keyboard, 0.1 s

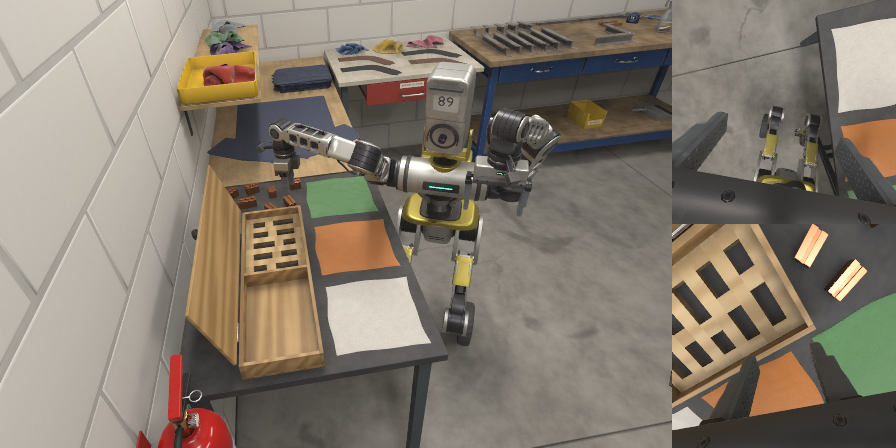R -201 800 1228, 0 100 0, 16 0 99, 52. L 340 625 831, 0 100 0, -96 0 29, 110. Base. Camera 1793, -3 62 78, 100 5 0

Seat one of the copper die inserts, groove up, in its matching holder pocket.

R> a2 f6 w8 e3
